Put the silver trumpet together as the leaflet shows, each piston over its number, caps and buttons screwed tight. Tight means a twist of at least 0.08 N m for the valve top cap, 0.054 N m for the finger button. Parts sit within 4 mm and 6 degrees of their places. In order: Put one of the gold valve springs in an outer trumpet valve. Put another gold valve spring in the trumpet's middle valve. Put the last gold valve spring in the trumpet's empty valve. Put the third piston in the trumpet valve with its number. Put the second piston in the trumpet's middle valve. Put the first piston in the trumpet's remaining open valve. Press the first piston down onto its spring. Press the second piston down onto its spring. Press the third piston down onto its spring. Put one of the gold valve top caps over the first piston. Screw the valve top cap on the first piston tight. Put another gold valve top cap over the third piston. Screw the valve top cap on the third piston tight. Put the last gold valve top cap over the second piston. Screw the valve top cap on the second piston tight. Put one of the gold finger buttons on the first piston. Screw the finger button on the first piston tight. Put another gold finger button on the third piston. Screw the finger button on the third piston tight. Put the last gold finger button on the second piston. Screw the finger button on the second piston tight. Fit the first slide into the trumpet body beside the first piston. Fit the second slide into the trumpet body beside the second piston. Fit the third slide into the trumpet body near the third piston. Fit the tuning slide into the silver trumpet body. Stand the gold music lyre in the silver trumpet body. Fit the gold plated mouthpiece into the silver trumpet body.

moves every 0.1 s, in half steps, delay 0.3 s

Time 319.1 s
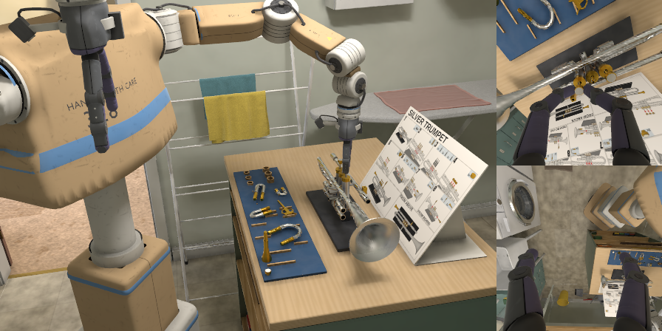C526 R455557400500600500483500599126t500426646i500574647e400494390 L563654544500600500545500589010t500513645i500487646e521557566

L496496500500612500500
L496496500500610500500e502500494
Re506496498 L496496500500614500500
L496496498498614500500i500517492e502508496
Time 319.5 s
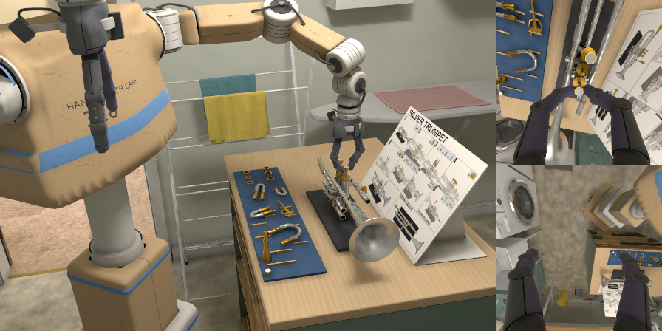C526 R455557400500600500483500599126t500426646i500574647e400494390 L563653544500600500598500517010t500514645i500487646e521557566

L496498496498614500500t500489495
L494498494500612498500i500515493e498502496
L492496492500612498500t500490496i500514494e502500496
L492496492500614500500t500489496i500515494e502508494
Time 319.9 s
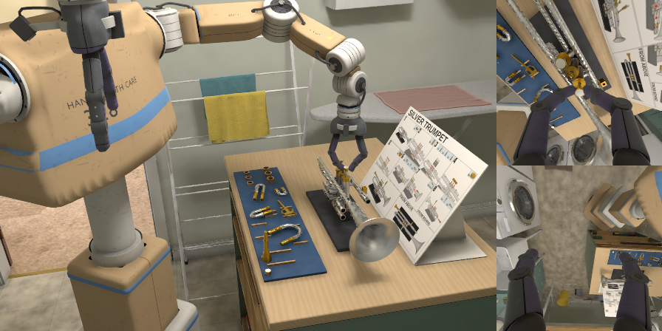C526 R455557400500600500483500599126t500426646i500574647e400493389 L564654545500600500579500439008t500513645i500488645e520557566

L490496494500614502500t500488495i500516493e500506490
L488496496500614502500e504504492
L488498496500606502500t500491496i500515494
L486498498500566502500t500492497i500513495
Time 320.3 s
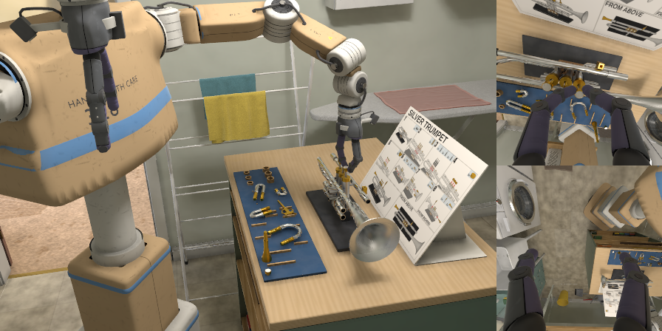C526 R455557400500600500484500599126t500426646i500574647e399493389 L565653545501600500518500402007t500512645i500488645e521556566

L484496502500526502500t500494498i500511496
Lt500496498i500509496
Lt500497499i500508497
Lt500498499i500505498
